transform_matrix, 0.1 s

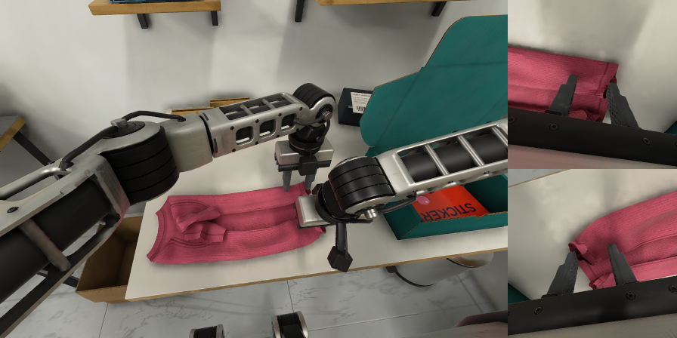R 307 -166 816, 23 0 -97, 2 100 1, 42. L 407 -157 819, -10 0 -99, -1 -100 0, 42. Base. Head -8 50. Camera 116 -11 1246, 64 -9 -77, -14 -99 0
right matrix: -0.973 0.019 0.230 0.307 0.020 1.000 0.001 -0.166 -0.230 0.006 -0.973 0.816; gripper: 0.042
left matrix: 0.995 -0.013 -0.103 0.407 -0.013 -1.000 -0.001 -0.157 -0.103 0.003 -0.995 0.819; gripper: 0.042
base: 0.000 0.000 0.000
head: -0.139 0.874

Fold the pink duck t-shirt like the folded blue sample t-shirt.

right matrix: -0.973 0.010 0.229 0.306 0.009 1.000 -0.005 -0.166 -0.229 -0.003 -0.974 0.809
left matrix: 0.995 -0.014 -0.102 0.407 -0.014 -1.000 -0.001 -0.158 -0.102 0.003 -0.995 0.811
